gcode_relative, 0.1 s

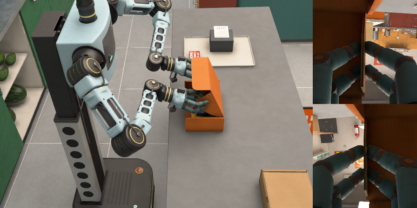R 489 -111 1010, 96 -7 -27, 9 100 4, 0, tips 19 -6 129, 19 7 130, -19 8 129, -19 -5 131. L 489 108 1012, 96 6 -27, -8 100 -4, 0, tips 19 4 130, 19 -8 129, -19 -8 129, -19 5 129. Base. Camera 420 -1233 2070, -8 72 -68, 100 6 -5

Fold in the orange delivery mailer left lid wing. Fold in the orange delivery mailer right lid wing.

T1 G91 G1 X-4.6 Y0.2 Z-7.2 A-0.3 B-4.5 C0.5 S0.0
T2 G91 G1 X-3.7 Y-0.2 Z-8.0 A0.2 B-4.3 C-0.6 S0.0
